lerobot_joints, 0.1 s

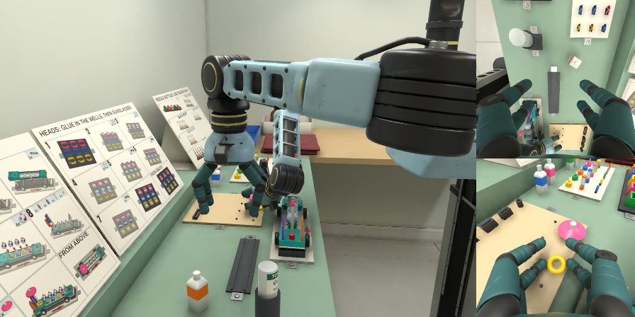R joints 91 2 -131 95 -115 100 69, 454 -149 36, 42 -70 -57, -86 -51 0, 28, tips 18 -22 131, 19 22 131, -19 24 132, -19 -22 131. L joints 104 61 -98 109 -82 92 48, 453 259 202, 0 0 -100, 100 2 0, 69, tips 19 43 131, 19 -43 131, -19 -43 131, -19 43 131. Torso joints 667. Base. Camera 345 814 450, 16 -95 -28, -99 -16 -1
{"right_j1.pos": 91.3, "right_j2.pos": 2.1, "right_j3.pos": -131.1, "right_j4.pos": 95.1, "right_j5.pos": -115.2, "right_j6.pos": 99.9, "right_j7.pos": 69.2, "right_grip.pos": 25, "right_thumb_x.pos": 18.5, "right_thumb_y.pos": -21.6, "right_thumb_z.pos": 130.7, "right_index_x.pos": 18.6, "right_index_y.pos": 22.1, "right_index_z.pos": 131.0, "right_middle_x.pos": -18.6, "right_middle_y.pos": 24.5, "right_middle_z.pos": 131.7, "right_ring_x.pos": -18.6, "right_ring_y.pos": -21.9, "right_ring_z.pos": 131.1, "left_j1.pos": 103.5, "left_j2.pos": 61.1, "left_j3.pos": -97.5, "left_j4.pos": 108.7, "left_j5.pos": -82.4, "left_j6.pos": 91.9, "left_j7.pos": 48.4, "left_grip.pos": 62, "left_thumb_x.pos": 18.6, "left_thumb_y.pos": 43.0, "left_thumb_z.pos": 130.8, "left_index_x.pos": 18.6, "left_index_y.pos": -42.6, "left_index_z.pos": 130.9, "left_middle_x.pos": -18.6, "left_middle_y.pos": -42.8, "left_middle_z.pos": 130.8, "left_ring_x.pos": -18.6, "left_ring_y.pos": 42.9, "left_ring_z.pos": 131.0, "t1.pos": 667.5, "forward.pos": 0.0, "left.pos": 0.0, "turn_left.pos": 0.0}

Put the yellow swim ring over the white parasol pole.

{"right_j1.pos": 93.7, "right_j2.pos": 3.2, "right_j3.pos": -128.3, "right_j4.pos": 97.2, "right_j5.pos": -112.6, "right_j6.pos": 101.3, "right_j7.pos": 69.4, "right_grip.pos": 25, "right_thumb_x.pos": 18.5, "right_thumb_y.pos": -21.5, "right_thumb_z.pos": 130.8, "right_index_x.pos": 18.6, "right_index_y.pos": 22.0, "right_index_z.pos": 131.1, "right_middle_x.pos": -18.6, "right_middle_y.pos": 17.0, "right_middle_z.pos": 129.9, "right_ring_x.pos": -18.6, "right_ring_y.pos": -20.8, "right_ring_z.pos": 131.0, "left_j1.pos": 103.6, "left_j2.pos": 61.2, "left_j3.pos": -97.5, "left_j4.pos": 108.8, "left_j5.pos": -82.4, "left_j6.pos": 91.9, "left_j7.pos": 48.4, "left_grip.pos": 62, "left_thumb_x.pos": 18.6, "left_thumb_y.pos": 42.9, "left_thumb_z.pos": 130.8, "left_index_x.pos": 18.6, "left_index_y.pos": -42.4, "left_index_z.pos": 130.9, "left_middle_x.pos": -18.6, "left_middle_y.pos": -43.0, "left_middle_z.pos": 130.7, "left_ring_x.pos": -18.6, "left_ring_y.pos": 43.2, "left_ring_z.pos": 131.0, "t1.pos": 667.4, "forward.pos": 0.0, "left.pos": 0.1, "turn_left.pos": 0.0}
